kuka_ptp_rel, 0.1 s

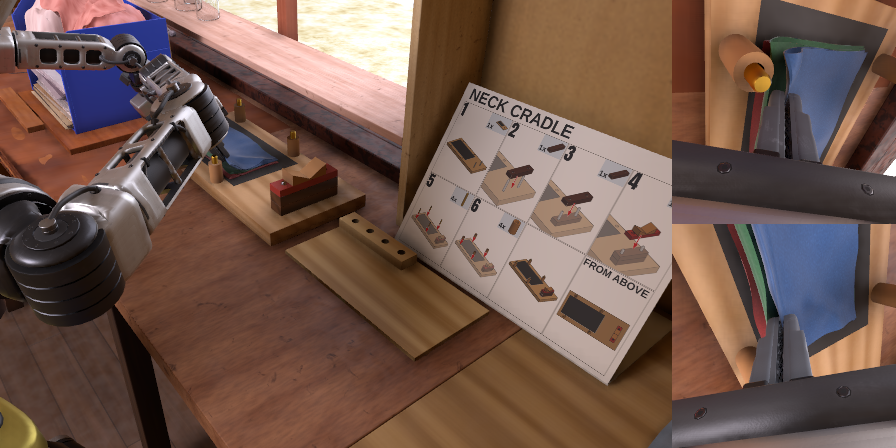R joints 98 -13 -108 45 -99 76 -7, 603 50 956, 44 -18 -88, 82 -33 48, 2. L joints 101 30 -113 63 -78 51 99, 663 196 955, 44 -17 -88, 81 -34 47, 2. Torso joints 392. Base. Camera -232 -684 1517, 73 41 -56, 49 -87 1

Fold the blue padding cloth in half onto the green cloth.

R: GRIP(12.3)
L: GRIP(12.3)
